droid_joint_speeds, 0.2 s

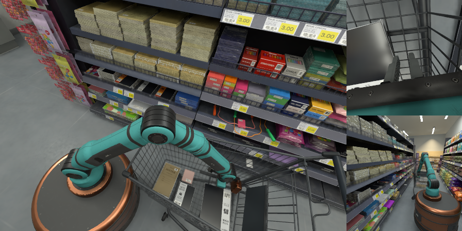R joints 62 44 97 1 38 14, 450 -729 405, 1 0 -100, 97 23 1, 21. Base. Camera -11 -597 1497, 57 29 -76, 50 -87 4

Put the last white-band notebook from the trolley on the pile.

[0.01, -0.09, 0.00, -0.01, 0.09, -0.01, 0.80, 0.000, 0.000, 0.00]
